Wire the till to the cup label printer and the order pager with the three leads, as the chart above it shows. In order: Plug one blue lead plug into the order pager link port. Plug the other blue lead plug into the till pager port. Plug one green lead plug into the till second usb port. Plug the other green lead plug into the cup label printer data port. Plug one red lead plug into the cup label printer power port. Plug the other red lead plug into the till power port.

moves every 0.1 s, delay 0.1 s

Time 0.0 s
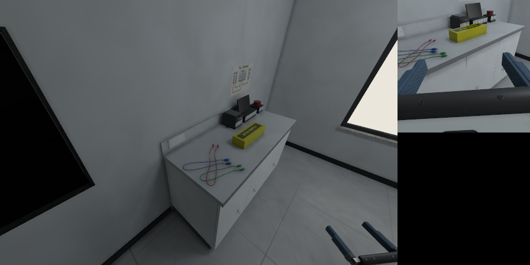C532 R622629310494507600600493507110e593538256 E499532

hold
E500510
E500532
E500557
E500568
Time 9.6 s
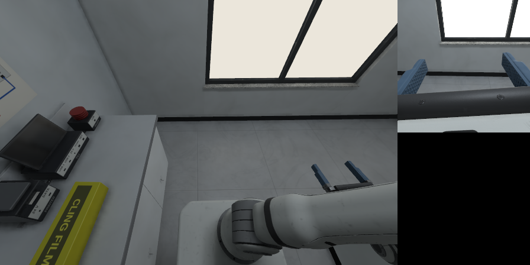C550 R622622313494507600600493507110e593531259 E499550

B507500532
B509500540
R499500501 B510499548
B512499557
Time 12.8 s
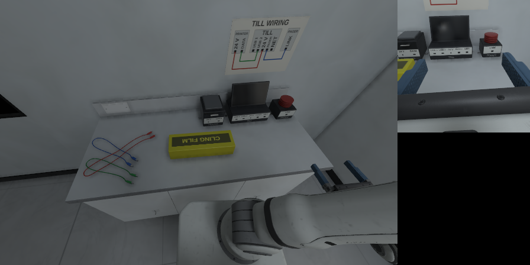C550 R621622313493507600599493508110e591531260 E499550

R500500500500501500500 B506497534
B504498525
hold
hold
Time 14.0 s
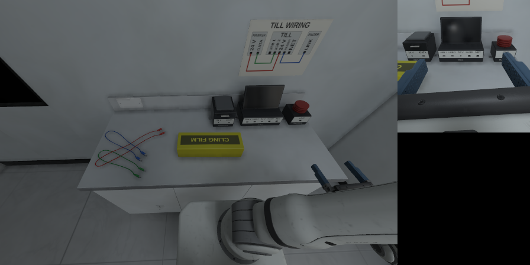C550 R622622313493507600600493507110e593531259 E499550

R495501524498487506460
R492499529497484507460
R491498531497483507460
R489497531497484507460
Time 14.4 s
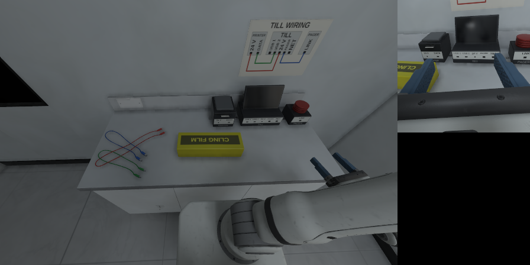C550 R619622322475508597597502525082e596532266 E499550

R487495531495484507460
R486494532494483507460
R485493532494483507463
R484492531494484506500
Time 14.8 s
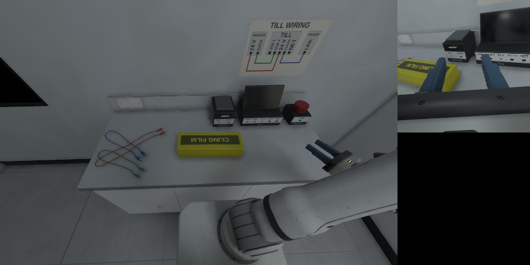C550 R614620336451511586587514548046e596534276 E499550

R482491530493484505500
R480490530493484505500
R479489530492484505500
R477489529491484504500
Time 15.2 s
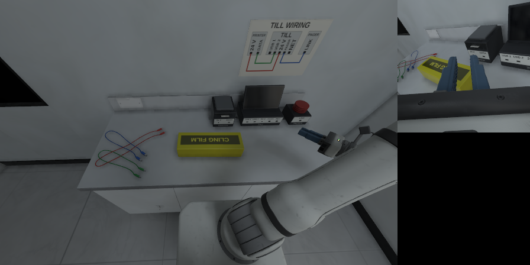C550 R606617350430514570571527565018e594535287 E499550

R475488528491484503500
R474488529491485503500
R473488528490485502500
R471487527490485501500
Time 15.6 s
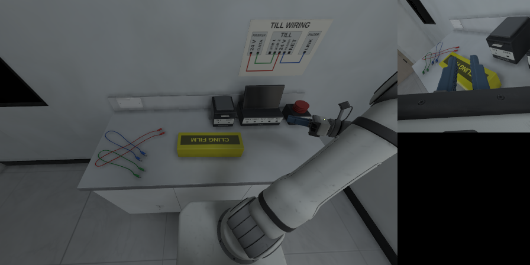C550 R595612362415518549552540575018e590535298 E499550

R469487526490485500500
R467488526490485500500
R466487525489485499500
R465487523489485498500
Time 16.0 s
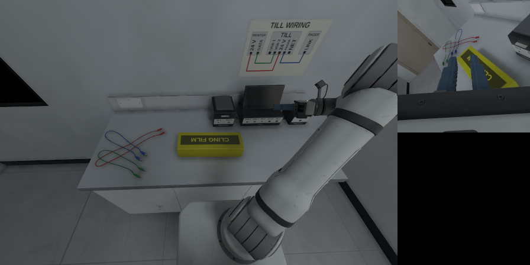C550 R584607373407523528536551578018e583537308 E499550

R463488522489486497500
R461489521489486496500
R459490521490486495500
R458490519490486495500
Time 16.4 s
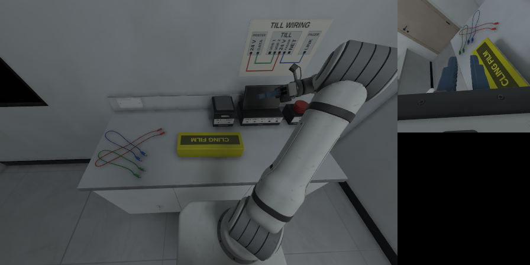C550 R568602383404530502521564574018e575538318 E499550

R456491517490486494500
R455492516490486493500
R453494514490487492500
R452496512491488491500
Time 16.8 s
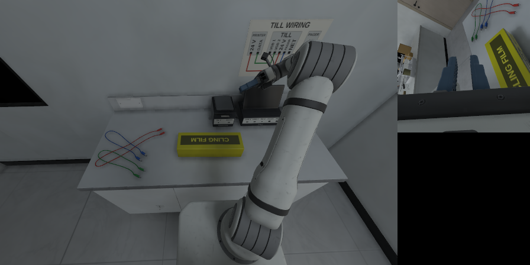C550 R549598391410536476512573567018e565542327 E499550

R451497510492488490500
R450498508493488490500
R453501505494490490500
R471502501497494493500
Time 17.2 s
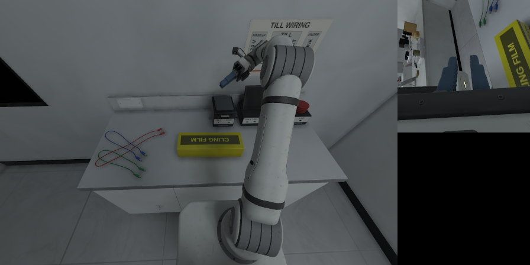C550 R525596396425545452511581558018e553546336 E499550

R490501499
R501500499
hold
hold
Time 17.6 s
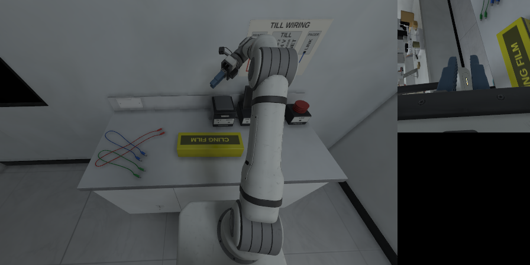C550 R517597397431548447513581557018e548548338 E499550

R491506499499499498500
R480513498497498495500
R468521497496497492500
R462525495496497490500
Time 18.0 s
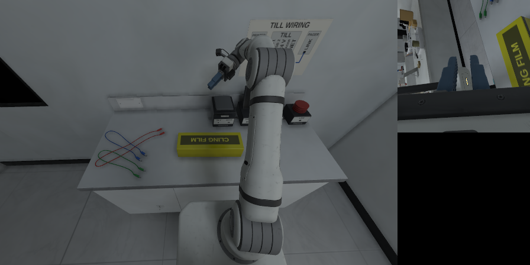C550 R515598397432549445514582556018e545548339 E499550

R459527492496496490500
R459527491497496490500
R459527491498496489500
R460527489498495489500
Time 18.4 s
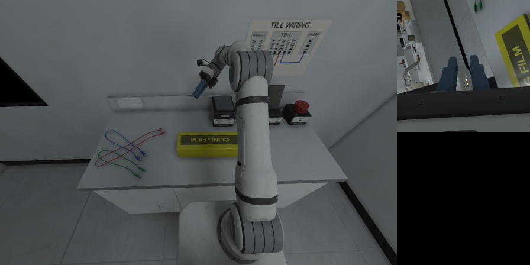C550 R496611393444555438524582551018e535551341 E499550

R460526488498495489500
R460526488499495489500
R460525487500494489500
R460525487500493489500
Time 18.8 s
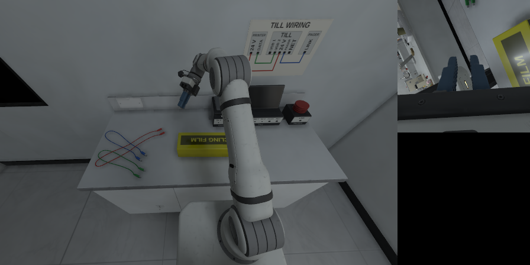C550 R481621389457561433533580551018e522555342 E499550

R460524487501493490500
R459524487502494490500
R459523486502494490500
R459523485502493491500
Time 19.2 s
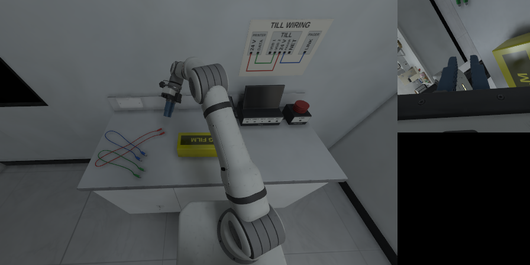C550 R463632383474567430540573555018e507562342 E499550

R460522485503492491500
R460521484503492491500
R460520482503493492500
R460521481504493492500
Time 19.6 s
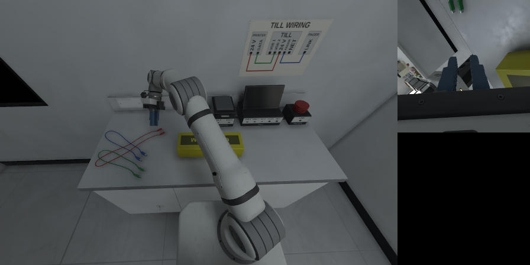C550 R443643376495572431543564564018e492572341 E499550

R461520480505493492500
R461520478505493492500
R462520476505493493500
R465519476505493494500
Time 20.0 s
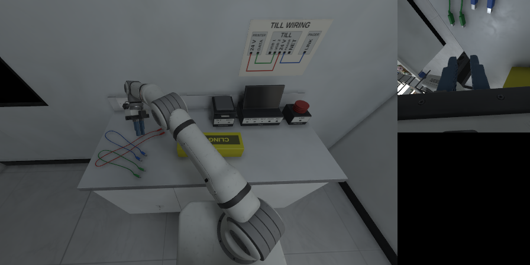C550 R426652367511576436543554572018e478583336 E499550

R473514480504495495500
R482510485503497497500
R491505492
hold
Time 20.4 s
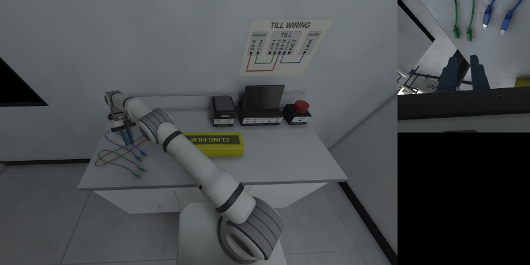C550 R414659359522579442541546579018e468593330 E499550

R500500500500500500500
hold
hold
R500504500e500506500
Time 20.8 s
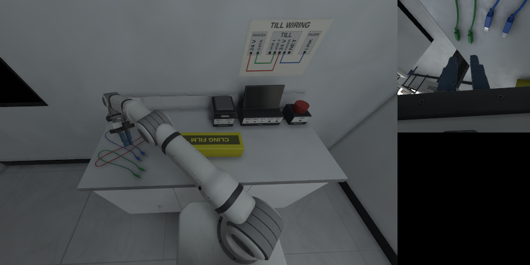C550 R413659358522579443541546579018e467593330 E499550

R500512500e500514500
R500520500e500521500
R500524500e500524500
R501527500e499526501
